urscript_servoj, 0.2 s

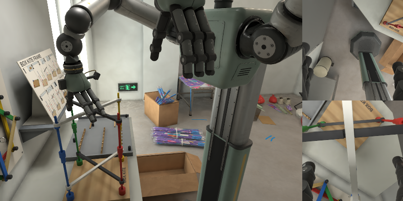R joints 116 15 -124 87 -65 28 44, 578 -101 364, -3 1 -100, -44 90 2, 126, tips 0 -72 146, 23 100 132, 0 73 148, -23 97 134. L joints 163 35 -138 112 -76 52 -122, 441 260 603, 0 0 -100, 0 -100 0, 126, tips 0 76 145, 23 -74 147, 0 -74 147, -23 -74 147. Torso joints 912. Base. Camera 658 570 670, -44 -81 -38, -88 47 2
servoj([2.0257, 0.2696, -2.1601, 1.5214, -1.1336, 0.4842, 0.7690]) # right
rq_move(0) # right
set_thumb([0.000, -0.072, 0.146]) # right
set_index([0.023, 0.100, 0.132]) # right
set_middle([0.000, 0.073, 0.148]) # right
set_ring([-0.023, 0.097, 0.134]) # right
servoj([2.8531, 0.6106, -2.4157, 1.9566, -1.3197, 0.9006, -2.1273]) # left
rq_move(0) # left
set_thumb([0.000, 0.076, 0.145]) # left
set_index([0.023, -0.074, 0.147]) # left
set_middle([0.000, -0.074, 0.147]) # left
set_ring([-0.023, -0.074, 0.147]) # left
set_torso([0.912])
set_base([0.000, 0.000, 0.0000])

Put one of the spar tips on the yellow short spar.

servoj([2.0303, 0.2707, -2.1582, 1.5230, -1.1370, 0.4872, 0.7688]) # right
set_thumb([0.000, -0.074, 0.145]) # right
set_index([0.023, 0.102, 0.130]) # right
set_middle([0.000, 0.072, 0.147]) # right
set_ring([-0.023, 0.102, 0.129]) # right
set_base([0.000, 0.000, 0.0001])
